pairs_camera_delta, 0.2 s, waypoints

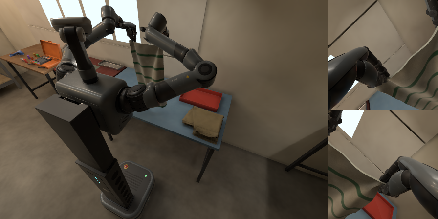R -15 -409 933, 4 53 85, 23 -83 50, 0, tips 13 37 124, 24 51 125, 6 51 126, -13 47 121. L -204 -476 997, 14 56 82, -60 71 -38, 0, tips 12 -39 123, 23 -45 123, 6 -51 127, -13 -48 121. Base. Camera 965, 1 -71 -70

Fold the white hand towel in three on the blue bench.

R: position x=+0 y=+0 z=+0 thumb thumb_x=+7 thumb_y=+33 thumb_z=-15 index index_x=-2 index_y=-21 index_z=-10 middle middle_x=+0 middle_y=-12 middle_z=-7 ring ring_x=+0 ring_y=+0 ring_z=+0 | L: position x=+0 y=+0 z=+0 rotation rx=+0.0 ry=-0.1 rz=-0.1 grip=+1 thumb thumb_x=+8 thumb_y=-29 thumb_z=-13 index index_x=-2 index_y=+14 index_z=-7 middle middle_x=+0 middle_y=+13 middle_z=-7 ring ring_x=+0 ring_y=+0 ring_z=+0 | base forward=+0 left=+0 turn_left=+0.0
